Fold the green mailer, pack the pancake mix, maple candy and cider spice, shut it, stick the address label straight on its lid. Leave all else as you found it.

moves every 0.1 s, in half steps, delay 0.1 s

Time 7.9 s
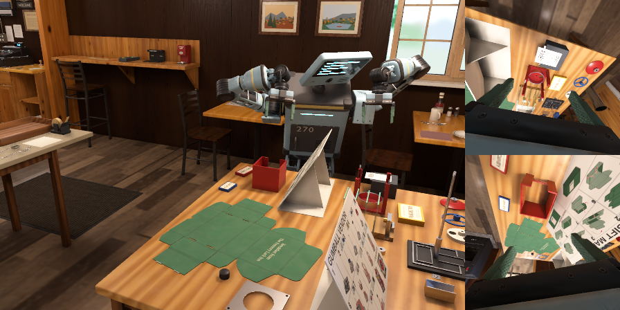C520 R557609673491587451599513504110e495587727 L670613665495594466594493467110e736555728

B493484477
B492480472
B490477467
B488474463
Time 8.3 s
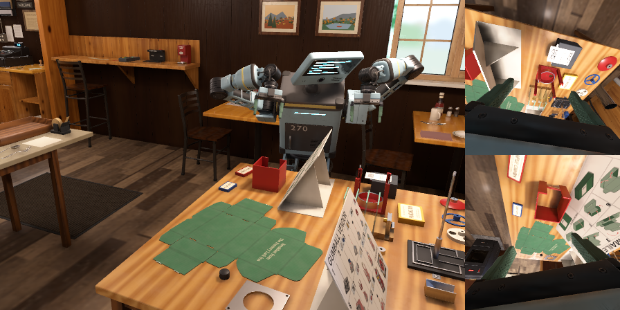C520 R542609683487587452599513497110e486587739 L655613666493594467591493460110e727555725

B487471459
B486468455
B485466451
B484465449
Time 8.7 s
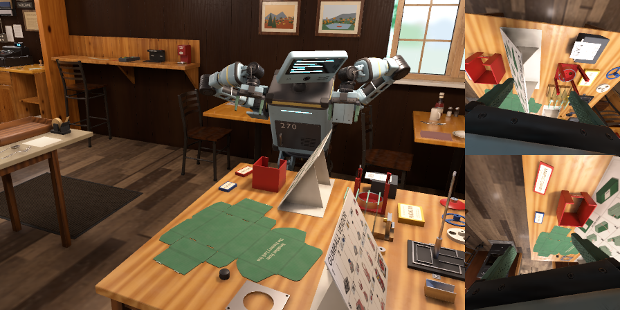C520 R519609703481587454598513484110e471587764 L628613671488594468585493448110e708555721

B484464448
R502500501 B483463447
B483463446
B483463447
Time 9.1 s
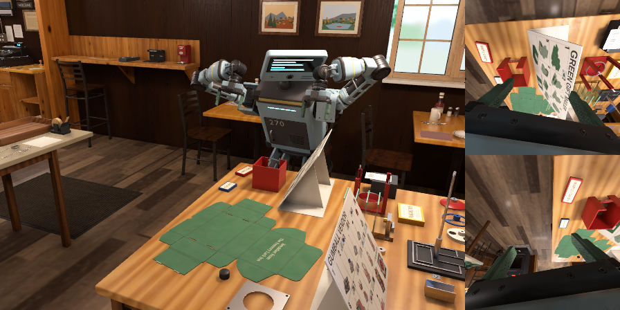C520 R494609731474587457594513469110e456587799 L597613682484594470576493435110e684555718

B484464448
B485465450
B485467453
B486469456
